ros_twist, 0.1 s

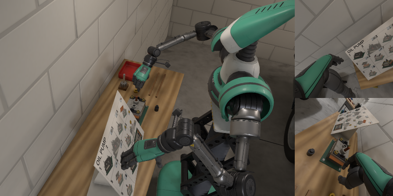R 434 -209 93, 15 -2 -99, 32 95 3, 11, tips 15 28 124, 16 65 125, 6 43 74, -10 40 66, -21 39 59. L 373 465 342, 0 0 -100, -100 0 0, 96, tips 15 12 123, 21 -106 124, 4 -106 125, -13 -107 122, -28 -104 102. Base. Camera 390 1023 1132, 0 -74 -67, -99 -9 11

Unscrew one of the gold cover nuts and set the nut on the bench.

right_twist: {linear: {x: -0.063, y: 0.181, z: 0.060}, angular: {x: -0.18, y: -0.39, z: 0.28}}
right_gripper: {position: 0.010}
right_thumb: {thumb_x: 0.000, thumb_y: 0.000, thumb_z: 0.000}
right_index: {index_x: 0.000, index_y: 0.000, index_z: 0.000}
right_middle: {middle_x: 0.000, middle_y: 0.000, middle_z: 0.010}
right_ring: {ring_x: 0.000, ring_y: 0.000, ring_z: 0.009}
right_little: {little_x: 0.003, little_y: 0.000, little_z: 0.010}
left_twist: {linear: {x: 0.000, y: 0.000, z: 0.000}, angular: {x: 0.00, y: 0.00, z: 0.00}}
left_gripper: {position: 0.096}
left_thumb: {thumb_x: 0.000, thumb_y: 0.000, thumb_z: 0.000}
left_index: {index_x: 0.000, index_y: 0.000, index_z: 0.000}
left_middle: {middle_x: 0.000, middle_y: 0.000, middle_z: 0.000}
left_ring: {ring_x: 0.000, ring_y: 0.000, ring_z: 0.000}
left_little: {little_x: 0.000, little_y: 0.000, little_z: 0.000}
cmd_vel: {linear: {x: 0.000, y: 0.000}, angular: {z: 0.00}}
